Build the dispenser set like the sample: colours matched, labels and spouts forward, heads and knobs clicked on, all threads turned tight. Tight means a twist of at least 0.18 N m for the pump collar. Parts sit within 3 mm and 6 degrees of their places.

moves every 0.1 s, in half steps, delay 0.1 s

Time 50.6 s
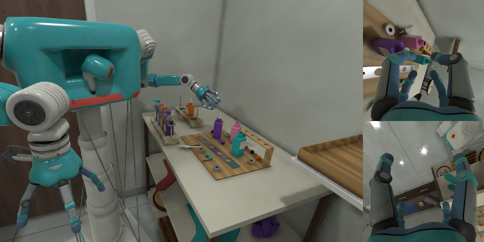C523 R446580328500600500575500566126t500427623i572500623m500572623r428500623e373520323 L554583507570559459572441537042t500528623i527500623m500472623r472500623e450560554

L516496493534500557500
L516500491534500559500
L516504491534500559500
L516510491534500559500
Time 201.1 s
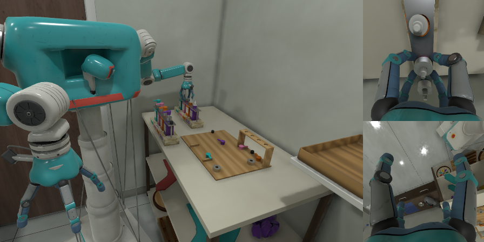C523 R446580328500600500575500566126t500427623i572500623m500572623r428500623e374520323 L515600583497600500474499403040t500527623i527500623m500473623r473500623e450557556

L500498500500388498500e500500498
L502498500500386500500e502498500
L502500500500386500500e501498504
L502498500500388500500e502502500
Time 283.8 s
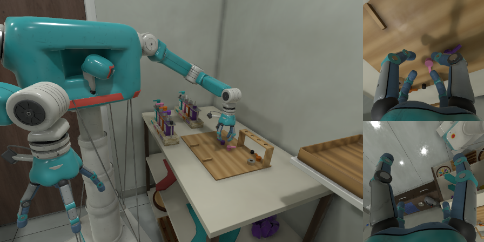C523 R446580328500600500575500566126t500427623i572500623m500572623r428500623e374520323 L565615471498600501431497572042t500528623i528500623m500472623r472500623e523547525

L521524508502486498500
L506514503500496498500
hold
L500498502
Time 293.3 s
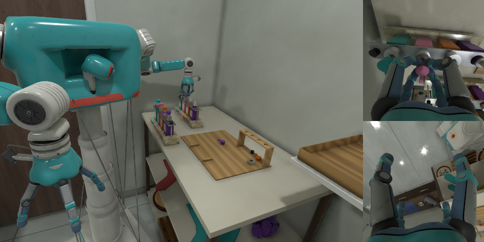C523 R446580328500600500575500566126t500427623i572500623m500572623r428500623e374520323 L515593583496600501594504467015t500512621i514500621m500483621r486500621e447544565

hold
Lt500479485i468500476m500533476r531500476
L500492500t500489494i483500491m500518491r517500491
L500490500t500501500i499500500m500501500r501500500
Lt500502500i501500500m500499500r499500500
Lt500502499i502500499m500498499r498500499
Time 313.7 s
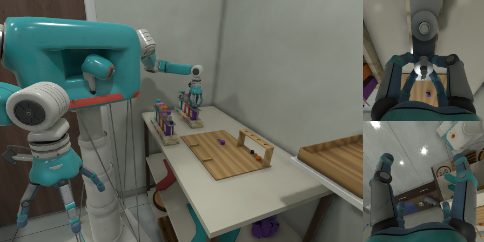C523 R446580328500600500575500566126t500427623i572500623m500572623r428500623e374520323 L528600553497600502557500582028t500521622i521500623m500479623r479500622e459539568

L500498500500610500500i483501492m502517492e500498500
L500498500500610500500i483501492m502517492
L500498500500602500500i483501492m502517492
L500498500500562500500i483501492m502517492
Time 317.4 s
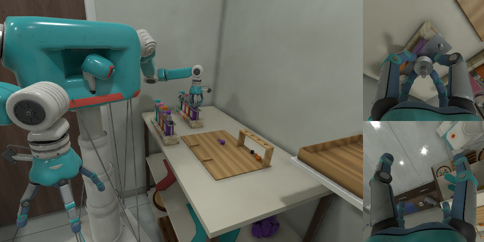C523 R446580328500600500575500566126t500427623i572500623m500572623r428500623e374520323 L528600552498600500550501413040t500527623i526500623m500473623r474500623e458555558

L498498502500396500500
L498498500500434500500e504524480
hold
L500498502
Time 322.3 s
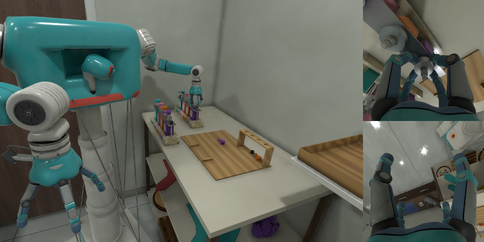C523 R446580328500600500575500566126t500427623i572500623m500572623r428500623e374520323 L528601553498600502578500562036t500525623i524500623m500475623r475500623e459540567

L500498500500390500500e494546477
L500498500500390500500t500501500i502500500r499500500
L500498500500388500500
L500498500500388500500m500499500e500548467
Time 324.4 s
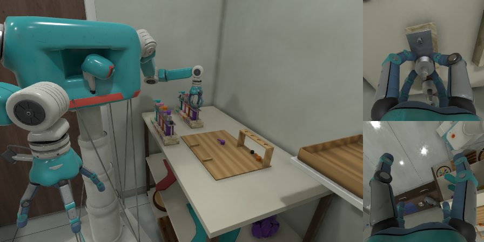C523 R446580328500600500575500566126t500427623i572500623m500572623r428500623e374520323 L528600552497600500443498418039t500526623i527500624m500474623r474500623e458555558

L498498502t500495500i494500500r505500500
L498498500500506500500t500500499i494500500m500506500r501500500
L498498500500530500500i499500499m500506499
L498498502500558500500t500497499i496500498m500504498r505500498
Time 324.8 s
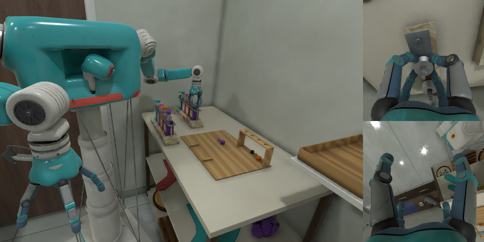C523 R446580328500600500575500566126t500427623i572500623m500572623r428500623e374520323 L528600552497600500435498424032t500524623i522500624m500478624r476500624e458554559

L500498502498586500500t500491498i490500496m500509496r512500496
L500498500498606500500t500488497i486500494m500511495r515500494
L500498500500614500500t500489496i486500494m500512495
L500498500500614500500
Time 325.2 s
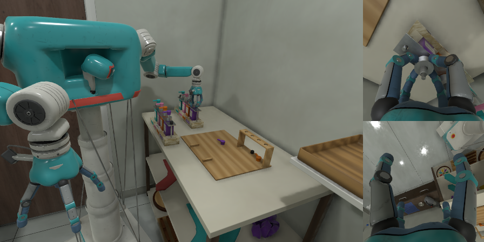C523 R446580328500600500575500566126t500427623i572500623m500572623r428500623e374520323 L528601552496600501401496488029t500522623i521500623m500479623r478500623e459545565

L498498502500614500500i486501494
L498498502500610500500i486501494r513501494e503482509
L500496502500580500500
L500496500500548500500
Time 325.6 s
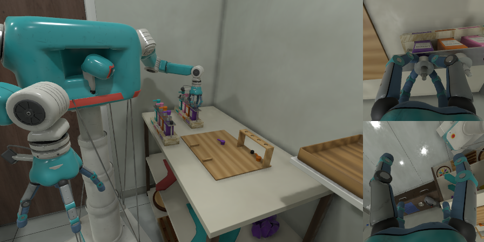C523 R446580328500600500575500566126t500427623i572500623m500572623r428500623e374520323 L528601552496600502420496559029t500522623i521500623m500479623r478500623e459539568

L500498500500534500500e502494502
L500498502500532500500e498508498
L500496502500532500500e495516493
L500496500500532500500i487501494r513501495
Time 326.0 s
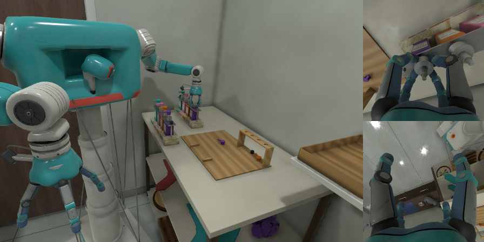C523 R446580328500600500575500566126t500427623i572500623m500572623r428500623e374520323 L528601553496600502437496578029t500522623i521500623m500479623r478500623e459540567

L500498500500530500500i487501494r513501495
L498498502500530500500t500489495i485501493m500513494r515501494
L498496502500532500500t500488494i483501492m500515493r517501492
L500496502500530500500t500486494i482501491m500517492r519501491e498504500
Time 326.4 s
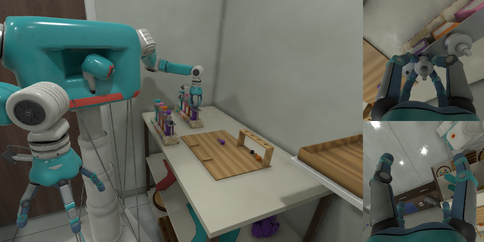C523 R446580328500600500575500566126t500427623i572500623m500572623r428500623e374520323 L528601553496600502457496590029t500521623i521500623m500479623r478500623e460538568

L500498502500522500500i482502491r519502491
L498498500500490500500t500487494i482502491r518502491e502494502
Li482502491r518502491
Li482502491r518502491
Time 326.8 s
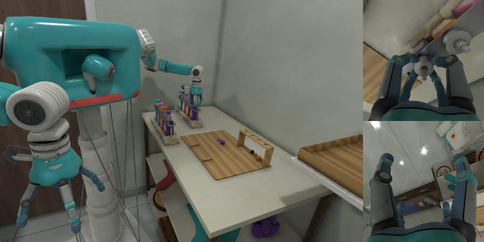C523 R446580328500600500576500566126t500427623i572500623m500572623r428500623e374520323 L527601553496600503458496591028t500521623i520500623m500479623r479500623e460538568

Li482502491r518502492
Li482502491r518502492
L500496502500512500500i482502491r518502492e498506498
L500496502500534500500i482502492r518502492e497514493
L500498500500538500500i482502492r518502492
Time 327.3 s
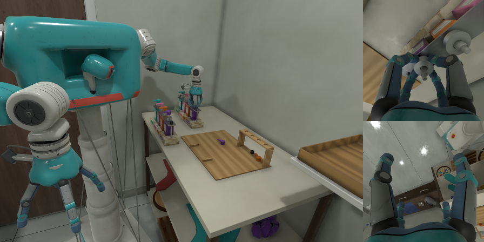C523 R446580328500600500575500566126t500427623i572500623m500572623r428500623e374520323 L528601553496600503464496593028t500521623i520500623m500479623r479500623e459539568

L500498500500522500500i482502491r518502491
Li482502491r518502491
L500498502i482502491r518502491
Li482502491r518502492
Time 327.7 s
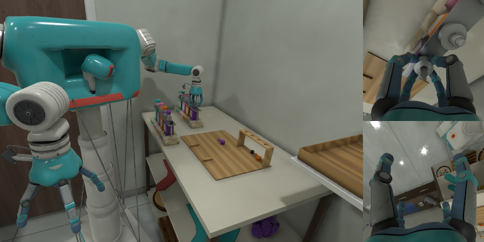C523 R446580328500600500575500566126t500427623i572500623m500572623r428500623e374520323 L528601553496600503476497597029t500521623i521500623m500479623r479500623e459539568

Lt500493497i490501496m500509496r509501496
Lt500501500i499500500m500501500r501500500
Lt500502500i501500500m500499500r499500500
Lt500503500i503500500m500498500r497500500
Lt500503500i503500500m500497500r496500500
Lt500505500i506500500m500494500r494500500
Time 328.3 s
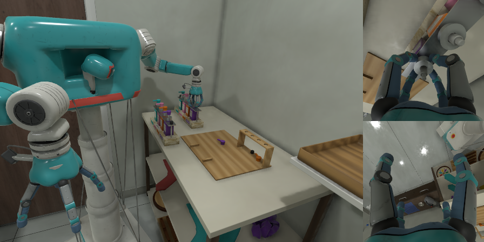C523 R446580328500600500575500566126t500427623i572500623m500572623r428500623e374520323 L528601553497600503477497597034t500524623i524500623m500476623r476500623e459539568

L498488500500502500500m500494500
L498472500m500496500r497500500
L500450500
L500424498
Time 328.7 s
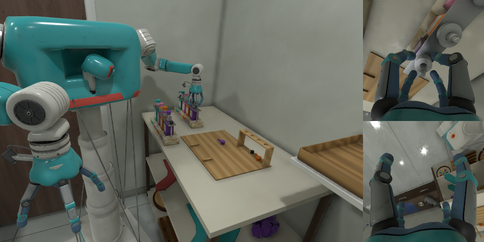C523 R446580328500600500575500566126t500427623i572500623m500572623r428500623e374520323 L528595553497600503478497598044t500528623i529500624m500471623r471500623e459536569

L504424478500496500500
L513446452500492500500
L524478425498488500500
L532506402498486500500e567536478
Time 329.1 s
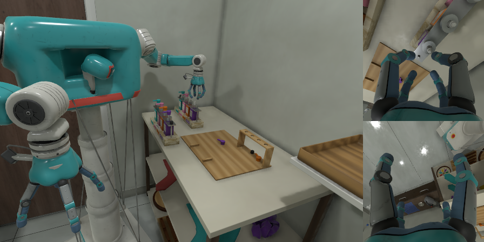C523 R446580328500600500575500566126t500427623i572500623m500572623r428500623e374520323 L531584543497600502473497596044t500529623i529500624m500471623r471500623e466534570

L536522391500484500500
L537526389500482500500
L534526390498482500500e587514467
L535526388498482500500e589512459
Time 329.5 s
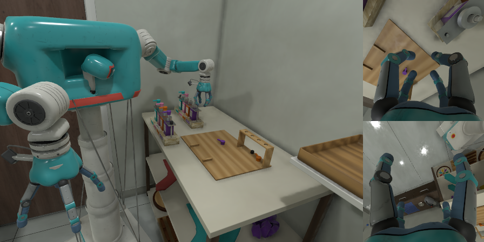C523 R446580328500600500575500566126t500427623i572500623m500572623r428500623e373520323 L539589518497600503461496592044t500529623i529500624m500471623r471500623e484541562

L536524391498482500500
L537524389498482500500
L534524392498482500500
L534524392498484500500
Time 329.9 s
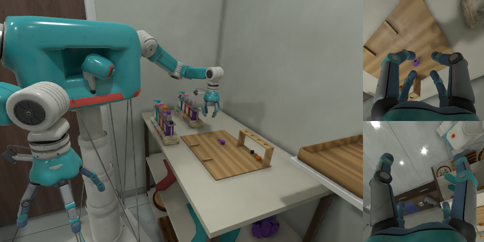C523 R446580328500600500575500566126t500427623i572500623m500572623r428500623e373520323 L547596494498600503449496586044t500529623i529500624m500471623r471500623e502547548

L534524392498484500500e557544409
L537524389500482498500e551544399
L537526387500482498500e548538395
L537526387498482500500e542530392
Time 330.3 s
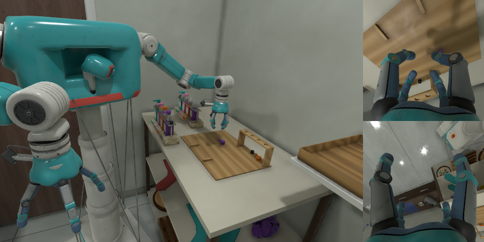C523 R446580328500600500575500566126t500427623i572500623m500572623r428500623e373520323 L555602470498600503438496578044t500529623i529500624m500471623r471500623e514556527

L533526396498484500500e531522398
L528530416498488498500
L517532442498492498500
L507528473
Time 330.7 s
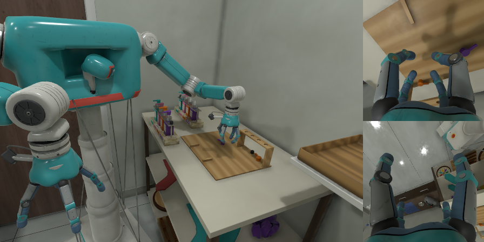C523 R446580328500600500575500566126t500427623i572500623m500572623r428500623e373520323 L561609451499600503431497572044t500529623i529500624m500471623r471500623e519560508

L504516491500498500500
L500506500
hold
hold
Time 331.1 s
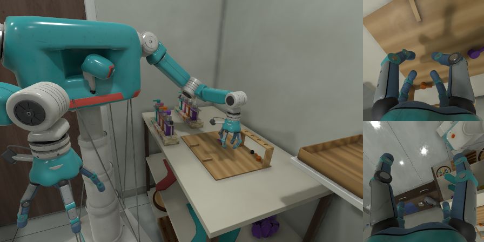C523 R446580328500600500575500566126t500427623i572500623m500572623r428500623e374520323 L562612450499600503430497571044t500529623i529500624m500471623r471500623e519561506

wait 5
Lt500504501i504500501m500496501r496500501
Lt500525503i524500503m500476503r476500503
L500496502t500553495i553500495m500447495r447500495
Lt500565481i567500479m500433479r432500479
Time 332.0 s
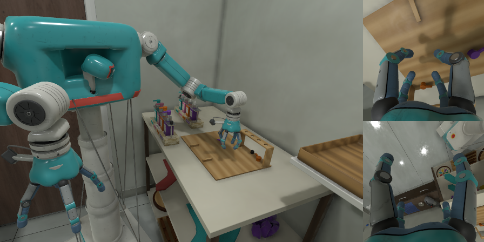C523 R446580328500600500575500566126t500427623i572500623m500572623r428500623e374520323 L562612450499600503430497571086t500551627i549500627m500452627r452500627e519561506

Lt500553473i556500472m500443472r443500472
Lt500530477i533500475
hold
hold
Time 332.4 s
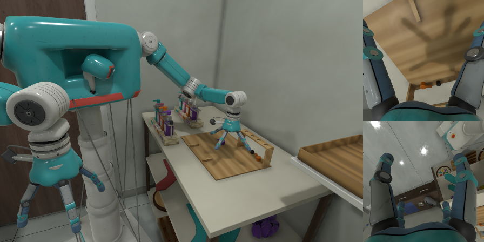C523 R446580328500600500575500566126t500427623i572500623m500572623r428500623e374520323 L562612450499600503430497571126t500603601i602500603m500396601r397500602e519561506

hold
L500502502498508500500
L500506502498516500500
L500510502500526502500
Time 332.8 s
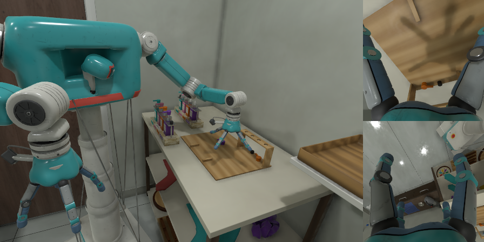C523 R446580328500600500575500566126t500427623i572500623m500572623r428500623e374520323 L562613450499600502434498575126t500604600i602500602m500396600r396500601e519560507

L500514502500534502500
L502516502500538502500
L502516502499538504500
L502514500497538504500
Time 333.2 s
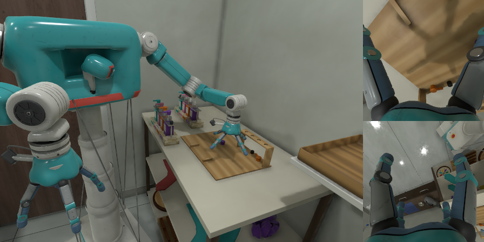C523 R446580328500600500575500566126t500427623i572500623m500572623r428500623e374520323 L562617450496600503457496590126t500604600i603500602m500396600r396500601e520559506

L502514500498536502500
L502516502498536502500
L500516502500536502500
L500518502500536502500
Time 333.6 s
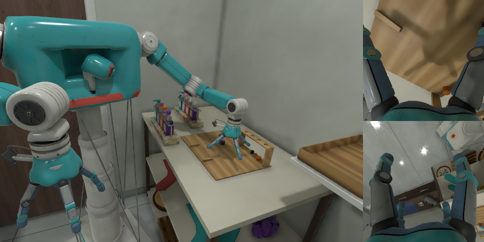C523 R446580328500600500575500566126t500427623i572500623m500572623r428500623e374520323 L563621450494600502484497599126t500604600i603500602m500396600r396500601e521558506

L502520502498532502500
L510522502498520502500
L518522499500508500500
L531514499
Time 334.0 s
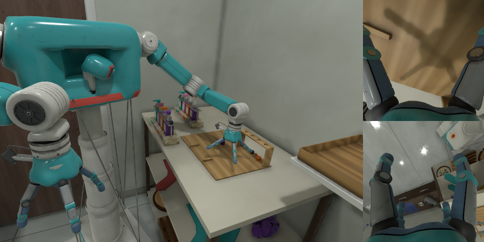C523 R446580328500600500575500566126t500427623i572500623m500572623r428500623e374520323 L565626451493600502501498600126t500604600i603500602m500396600r396500601e522558503

L540504501
L543498500
L539500499
L524506500
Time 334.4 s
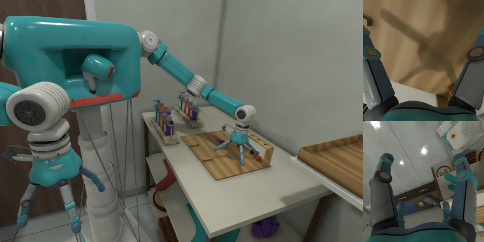C523 R446580328500600500575500566126t500427623i572500623m500572623r428500623e374520323 L574627450493600503501497600126t500604600i603500602m500396600r396500601e525555495

L510512502
L500512502
L494508499
L486504499
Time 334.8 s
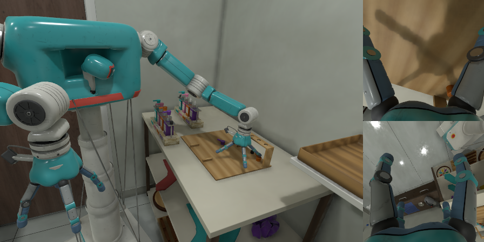C523 R446580328500600500575500566126t500427623i572500623m500572623r428500623e374520323 L575630450493600503501497600126t500604600i603500601m500396600r396500600e525555493

L478500498
L472498499r499500498
L468498498
L468498496
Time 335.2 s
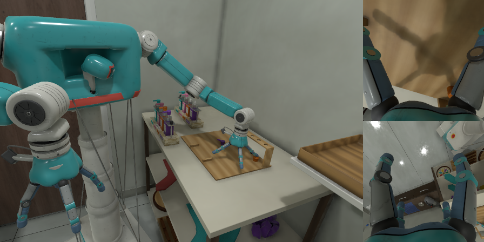C523 R446580328500600500575500566126t500427623i572500623m500572623r428500623e374520323 L570630450494600503501497600126t500604600i603500601m500396600r396500600e523558497

L468498496r498500498
L466498496
L466498496r498500497
L468498496
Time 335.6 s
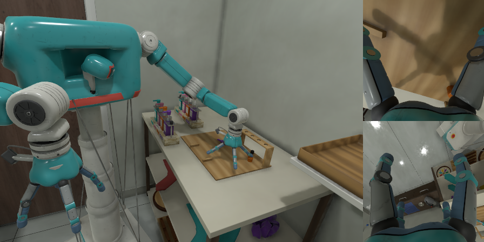C523 R446580328500600500575500566126t500427623i572500623m500572623r428500623e374520323 L563630449494600503500497600126t500604600i603500601m500396600r396500600e521560501

L468498496
L468498496
L468498496r497500496
L472496497
